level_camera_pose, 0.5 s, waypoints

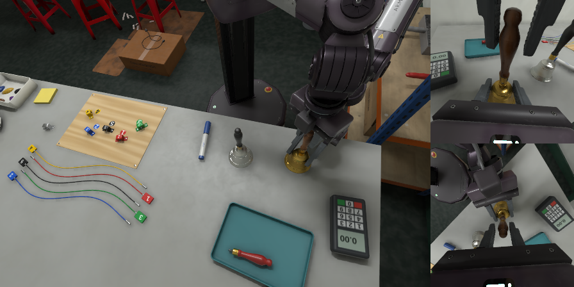R 147 474 257, 0 100 0, 56 0 -83, 31. L 146 574 252, -62 45 -64, -72 0 70, 46. Camera 618, -13 87 47, 99 15 0
R537619314500600500556500417031 L536643313438545436428500570046

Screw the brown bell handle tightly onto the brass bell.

R537619314500600500599500511031 L537644313438545436428500570043
